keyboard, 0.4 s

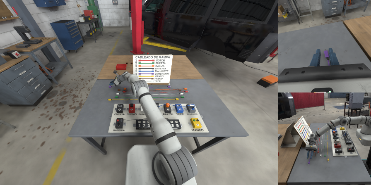R -309 659 776, -83 54 13, 16 1 99, 24. Base. Head 0 46. Camera 1561, 0 72 70, 100 0 0

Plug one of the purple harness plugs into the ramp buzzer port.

> a8 f27 w4
